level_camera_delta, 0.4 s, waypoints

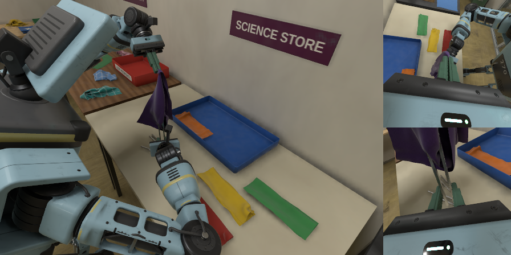R -111 612 693, -21 40 89, 97 0 23, 22. L -117 311 735, 39 64 -66, -86 0 -51, 2. Base. Camera 714, 1 62 79, 100 -2 0

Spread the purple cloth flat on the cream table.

R500500500500500500491 L498495509500500500498 B500500500
